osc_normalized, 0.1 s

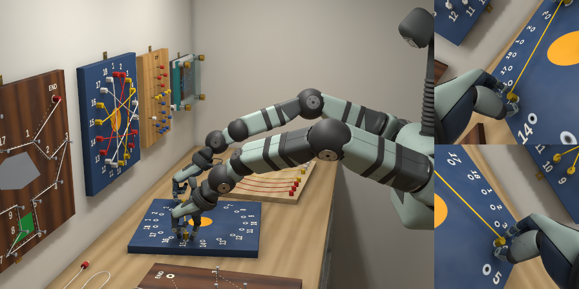R 719 -117 859, 2 6 -100, 98 17 3, 11, tips 13 23 105, 12 56 106, 5 37 60, -8 34 55. L 677 119 857, 4 -7 -100, -98 19 -5, 11, tips 12 -23 104, 12 -56 106, 5 -37 61, -8 -34 55. Base. Camera 458 1460 1482, 10 -96 -27, -100 -10 -1

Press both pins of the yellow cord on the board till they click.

[-0.001, 0.001, 0.031, 0.000, 0.000, 0.000, 0.74, 0.000, 0.000, 0.000, 0.000, 0.000, 0.000, 0.000, 0.000, 0.000, 0.000, 0.000, 0.000, 0.002, 0.002, 0.032, 0.013, 0.002, 0.014, 0.72, 0.000, 0.000, 0.000, 0.000, 0.000, 0.000, 0.000, 0.000, 0.000, 0.000, 0.000, 0.000, 0.000, 0.000, 0.000]
